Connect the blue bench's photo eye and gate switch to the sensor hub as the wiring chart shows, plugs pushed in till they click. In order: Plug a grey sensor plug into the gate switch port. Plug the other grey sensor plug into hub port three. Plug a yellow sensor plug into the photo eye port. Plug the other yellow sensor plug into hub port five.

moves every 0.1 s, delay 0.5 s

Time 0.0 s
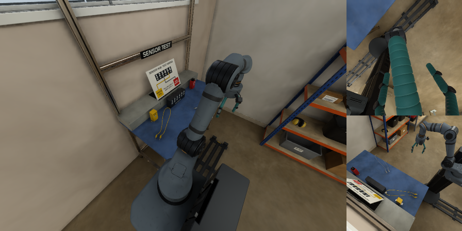C547 R580635386500600500562500579128e541552343

hold
B500498501
B500492503
B500483505
B500474508
B499466510
B498459513
B499453515
B498447517
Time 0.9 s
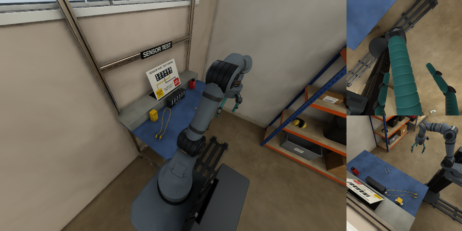C547 R580635387500600500562500579128e541551344

B496442518
B496437520
B495434521
B493432521
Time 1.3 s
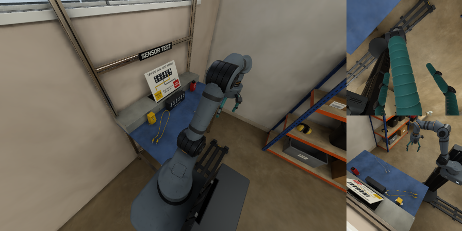C547 R580635387500600500562500579128e541551344

B492431521
B491431522
B490432522
B489435521
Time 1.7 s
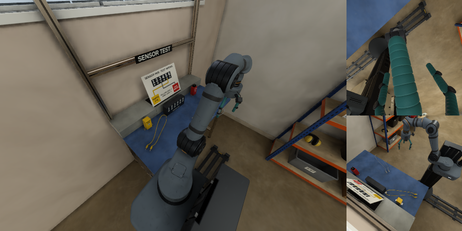C547 R580635386500600500562500579128e541551343

B488438520
B488442519
B489446517
B489452515
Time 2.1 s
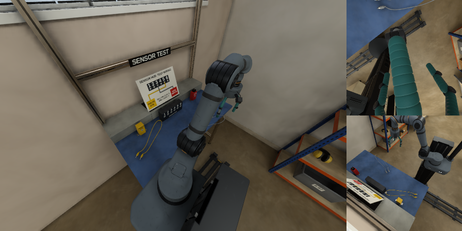C547 R580635386500600500562500579128e540552343

B489459513
B491467511
B493474509
B495481506
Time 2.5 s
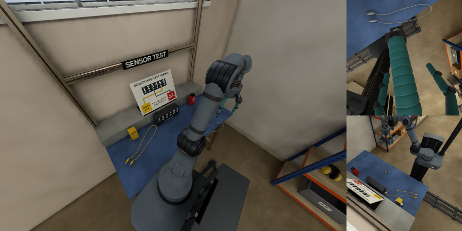C547 R579635386500600500562500579128e540552343

B497489504
hold
hold
hold
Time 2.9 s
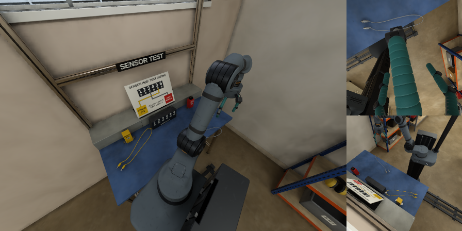C547 R579635386500600499562500579128e540552343

hold
hold
hold
hold
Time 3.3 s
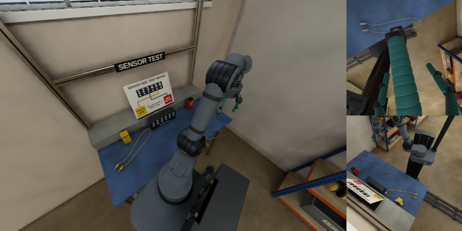C547 R580635386500600500562500579128e541552343

hold
R495508501498502502460
R489517503496505503460
R481528506493509505460
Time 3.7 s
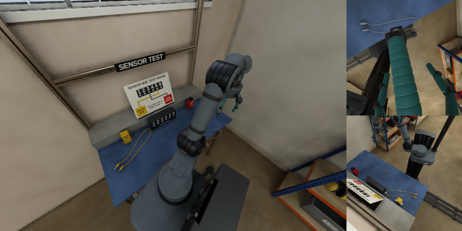C547 R580635386500600500562500579128e541552343

R475535508492511507460
R474539508492512509460
R475540507492512509460
R475539506493512510460
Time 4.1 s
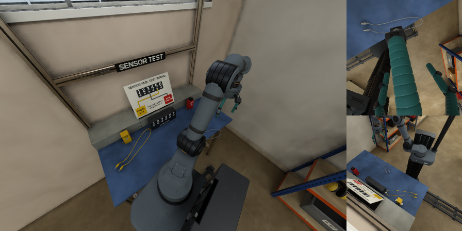C547 R577639387497600497565504576125e541553346

R475539506493512510460
R475540507494512510460
R475540507495512510460
R476540506495512510460
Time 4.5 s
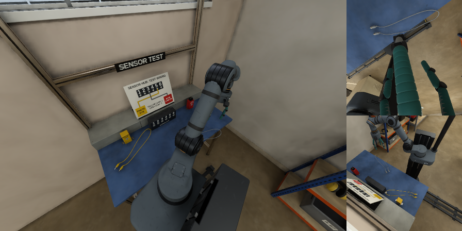C547 R566655390484598486575522562091e545561357

R477540506496512510465
R477541506497512511500
R477542506497512511500
R478542506497512511500
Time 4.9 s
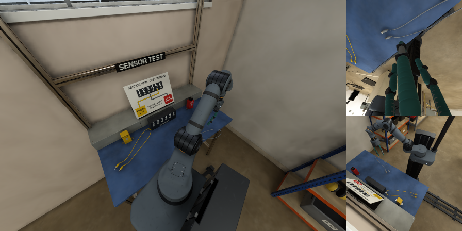C547 R555673393465592480580540544055e551574368

R479542506498512511500
R482539504499511510500
R486534503500510508500
R492526502501507505500
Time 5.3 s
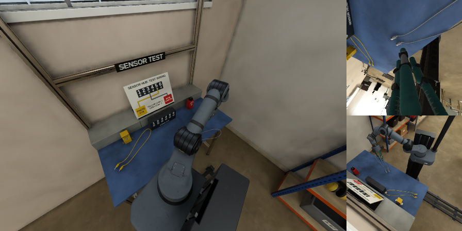C547 R545691395447583481579556526020e556591375

R497517501501504503500
R499508501
R500503501501501500500
hold
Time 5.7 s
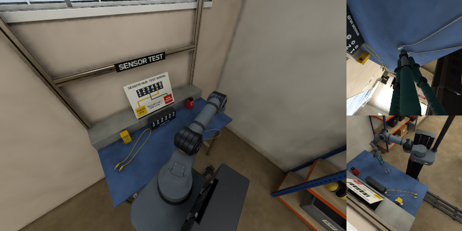C547 R536708397432573488572569511020e561610376

hold
R494501498
R488503496500501500500
R482506494
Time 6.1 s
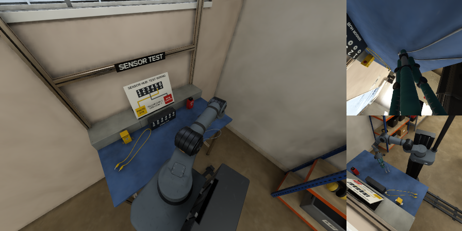C547 R535713398430571491570571509020e563615376

R480508493500502500500
R482510493
R486511495
R491510497
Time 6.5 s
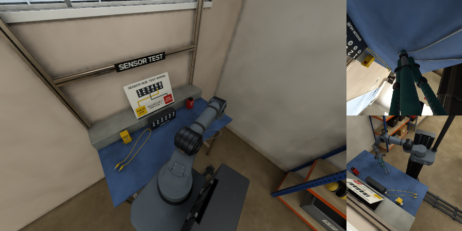C547 R532714397430571491570571509020e561614376

R496507499500500500480
R499505500
R500504500
hold
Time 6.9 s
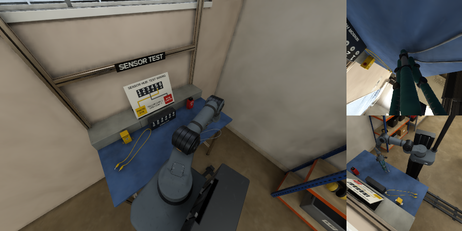C547 R525718394430571493570571508020e559614378

hold
hold
hold
hold
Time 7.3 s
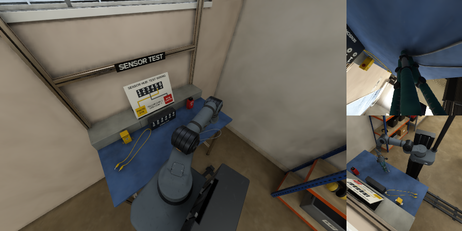C547 R523720394429570493570571508011e558616378

R501489501501503500500
R504477504503507500500
R511466515506513500500
R518463527508517501500
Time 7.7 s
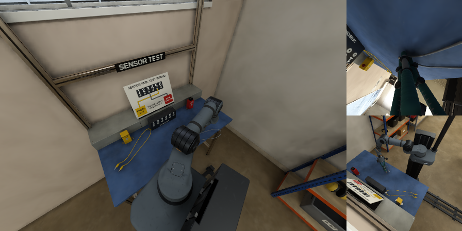C547 R524720394429570493570571508009e558616378

R526469537509520501500
R531480544510521501500
R532489548510521500500
R533494550510521498500
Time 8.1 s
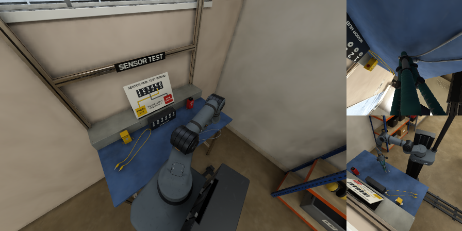C547 R526712397430571505571570503009e560606375

R533498551510521497500
R533501551510521496500
R532504552509520495500
R529505553508520494500
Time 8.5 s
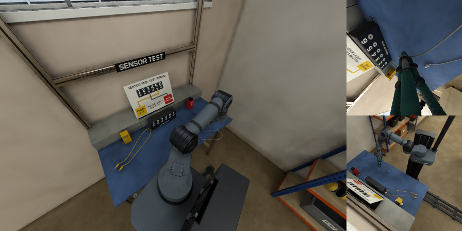C547 R538702415436568535570571491009e563600370

R526506554508521494500e482514512
R522508554508521493500
R514510550507519493500
R506511543505516494500
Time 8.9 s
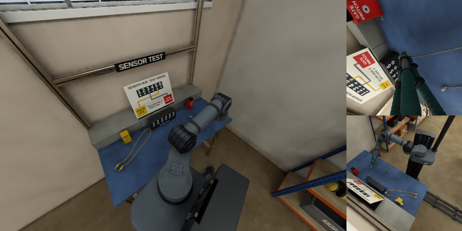C547 R553702437453565560569569480009e562605370

R498510531503512495500
R494507519502507497500
R496504508
R498502502501501499500
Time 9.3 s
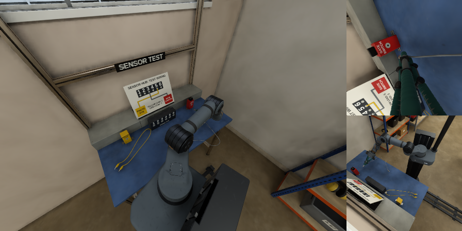C547 R562705459478560577568566467008e553614376

R499501500
hold
hold
hold
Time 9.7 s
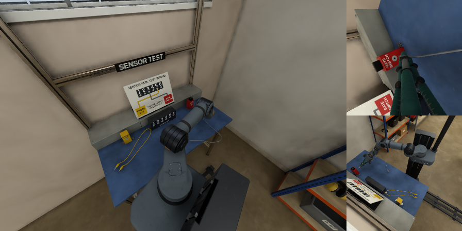C547 R562708468490559580567564462008e546619380

hold
hold
R495499507500499500500
R491499513
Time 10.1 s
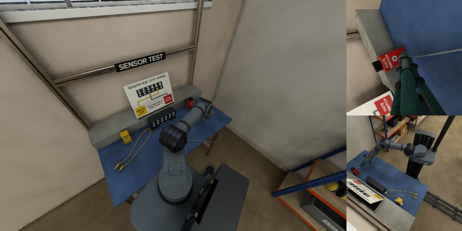C547 R561708469490558581567564462008e545619380

R491500513500499500500
R493499510
R495499507
R496500505
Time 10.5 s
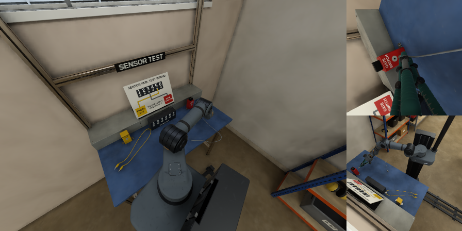C547 R561708470490558581567564462008e544620380

R496500505
R495500505
hold
hold
